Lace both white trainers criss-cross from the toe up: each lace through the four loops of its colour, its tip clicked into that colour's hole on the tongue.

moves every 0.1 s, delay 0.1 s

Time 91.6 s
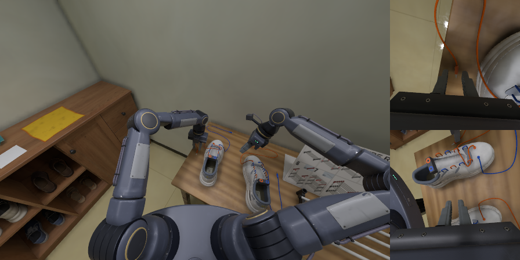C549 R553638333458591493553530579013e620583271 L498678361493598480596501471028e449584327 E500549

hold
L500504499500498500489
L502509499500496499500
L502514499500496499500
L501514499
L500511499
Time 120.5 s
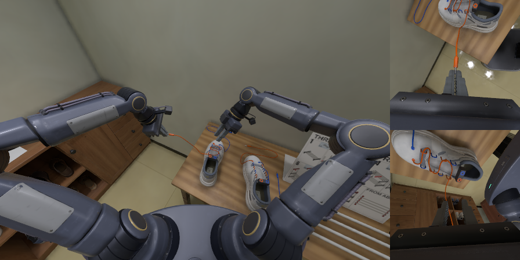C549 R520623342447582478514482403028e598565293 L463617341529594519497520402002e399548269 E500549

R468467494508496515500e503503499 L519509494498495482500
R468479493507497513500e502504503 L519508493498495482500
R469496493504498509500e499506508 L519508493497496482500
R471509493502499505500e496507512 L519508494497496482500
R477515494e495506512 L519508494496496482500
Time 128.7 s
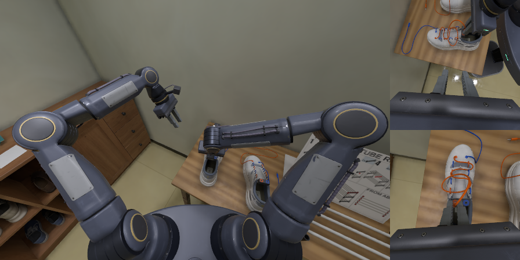C549 R516645332507595531598499479008e579553296 L477610352542590487471500404028e402565300 E500549

R501500501
R501500502
R501501501
R501502500
R501503500
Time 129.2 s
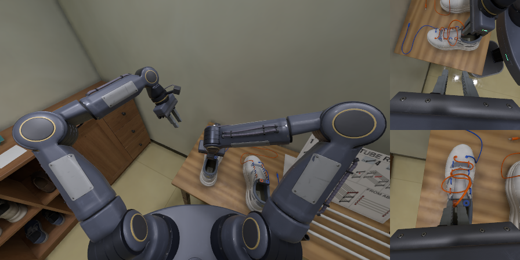C549 R516645332507595530598499479008e579554296 L477610352542590487471500404028e402565300 E500549

R501505499
R500505499
hold
hold
R501505500
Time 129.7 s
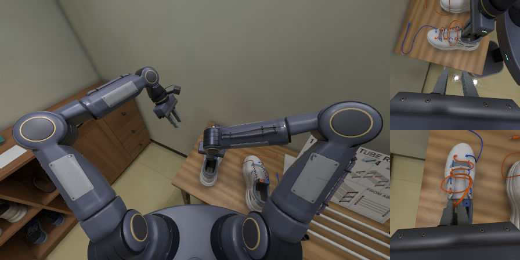C549 R516646332507595530598499479008e579554297 L477610352542590487471500404028e402565300 E500549

R501509500
R501511500
R501511500
R501511500
R501512500
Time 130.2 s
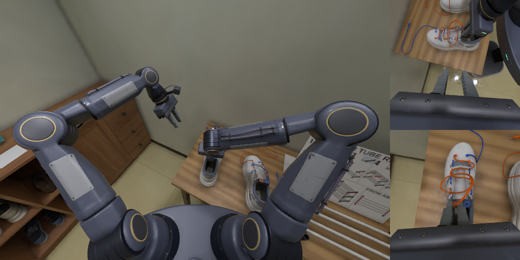C549 R516648333507595531598500479008e578554299 L477611352542590487471500404028e402565301 E500549

hold
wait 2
R501506499
R501503499
R501500499
R501499499
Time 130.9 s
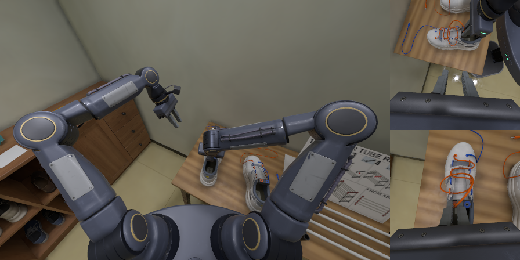C549 R516648332507595531598499479008e578555299 L477611352542590487471500404028e402565300 E500549

hold
R500500500500501500510
R500501500
Re502503503
hold
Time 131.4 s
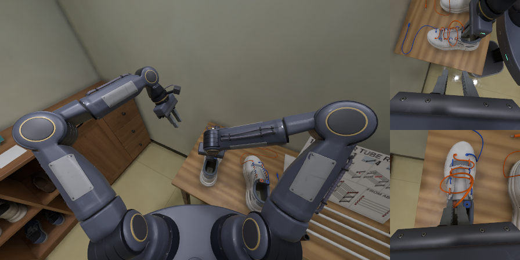C549 R516649332507595530598499479008e578555298 L477610352542590487471500404028e402565300 E500549

hold
hold
R500499498
R500496497
R499491496
R499485495
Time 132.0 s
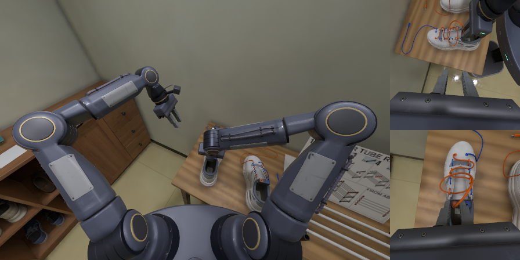C549 R516648332507595530598499479018e578555298 L477610352542590487471500404028e402565300 E500549

R500480492
R501476489
R502473487e506488478
R502476488e506490480
R502483491e504493485
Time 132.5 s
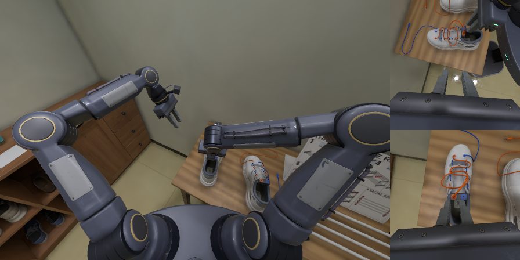C549 R516638328507595530598500479018e580549290 L477610352542590487471500404028e402565300 E500549

R502491494e502496491
R501497497
hold
hold
R505501504499497499540 L501501500500499500485
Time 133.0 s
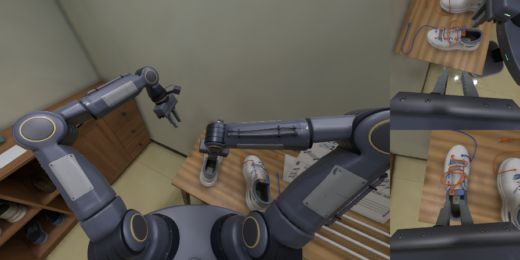C549 R516633325507595530598499479018e581547285 L477610352542590487471500404028e402565300 E500549

R511502509498494498540 L503504501499499501500
R520505516497490496540 L505508502498498501500
R527507522495487495540 L507510503497498502500
R532508527494485494540 L508512504497497502500
R533508528493483494527e518517510 L508513504497497502500
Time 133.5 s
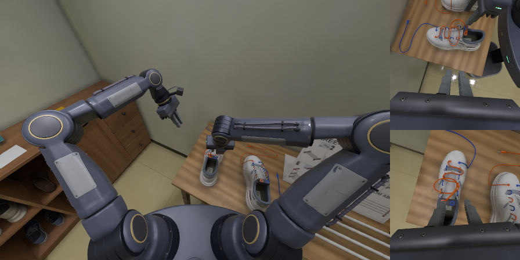C549 R525636333508596525600493495046e585550286 L479614353541590485473496404013e403566302 E500549

R534508528493482494500e518519511 L508513504497497502500
R534509528493483495500e516520512 L508513504497497502500
R532509530494483495500e513520514 L508513504497497502500
R528510531494482495500e510522518 L508513504497496502500
R524512534493482495500e505525524 L508513504497496502500
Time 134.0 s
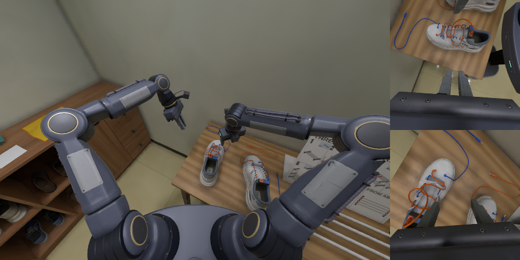C549 R542641349511598516595485527066e593559291 L483621356538591482479489403013e407569308 E500549

R520514536493482495500e501528528 L508514504497497502500
R516515537493482496500 L508513505497497502500
R514515538493482496500 L508513505497497502500
R514515539492482497500 L508513504497497502500
R514515539492482497500 L508513504497497503500
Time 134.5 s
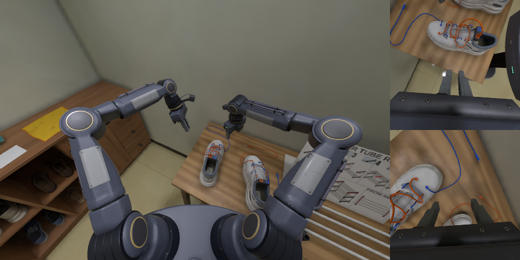C549 R552648368514599506581485557066e594573304 L487629359536591479485483403013e412572313 E500549

R513515538493482498500e484531529 L507513504497496503500
R512516538493482498500e480532529 L508513504497496502500
R508519535493483498500e475531528 L507513504497497502500
R503523533493483498500e469533529 L508513504497497502500
R496528527493483499500 L508514505497497502500
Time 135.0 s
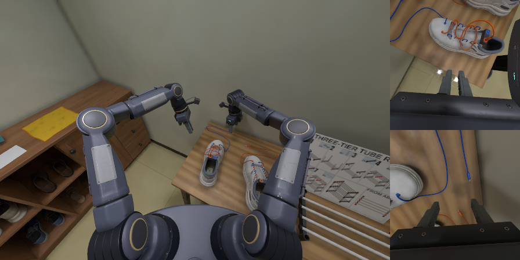C549 R558658388517599496558493581066e584588319 L491636361533591475492477403013e418576318 E500549

R492532521494485499500 L508513504497497502500
R492534514496489499500 L507512504497497503500
R495532507498494500500 L506511503497497503500
R499525503 L506509502498498502500
R502517501500499500500 L504506501499498501500
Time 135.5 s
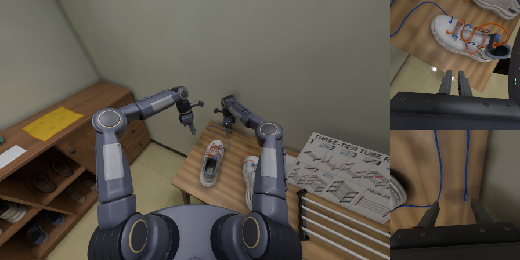C549 R555674396518598491541501591066e571603328 L495642364531591472499471404013e424581322 E500549

R502507500
hold
hold
R499499499500500500503
hold
R499500498500501500500
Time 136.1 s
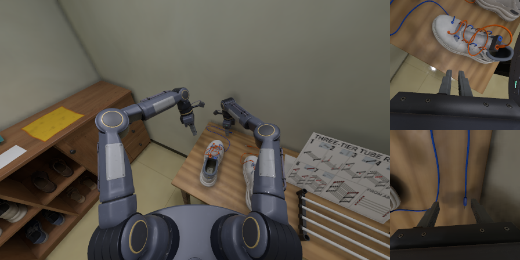C549 R556678397519598491541501591066e570606329 L496644364531591472500470405013e425582323 E500549

R500503497501502500500
R501508496501503500500
R502512496500503500500
R501514497500502500500
R502510499
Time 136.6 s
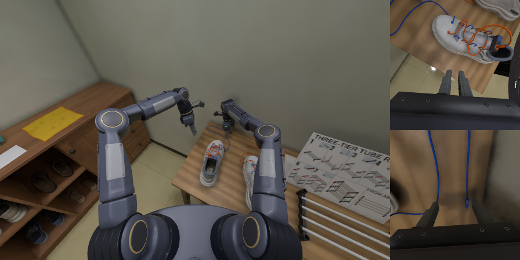C549 R556681396518598491544500590069e571607329 L496644364531591472500470405013e425582323 E500549

R502505499
R502502499
hold
hold
R501501499501500499460
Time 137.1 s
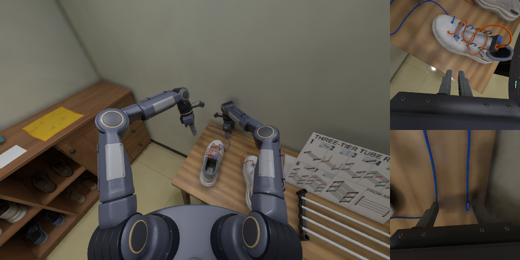C549 R557684396518598490545501589069e571609329 L496644364531591472500470405013e425582323 E500549

R501501499501500499460
R501502499500500499460
hold
R501501499501500499460
R501501499501500499460
